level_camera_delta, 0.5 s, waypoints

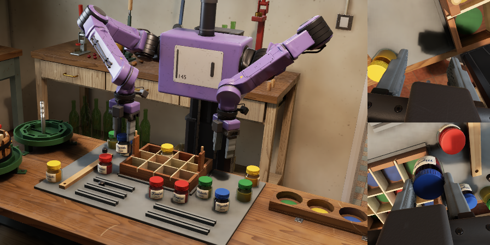R -167 635 1484, -1 100 0, -86 -1 51, 43. L 173 674 1484, -1 100 0, -52 -1 85, 60. Base. Camera 789, 2 36 93, 100 -6 0

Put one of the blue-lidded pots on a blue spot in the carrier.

R598520474500489499490 L602506458500537499500 B500500501
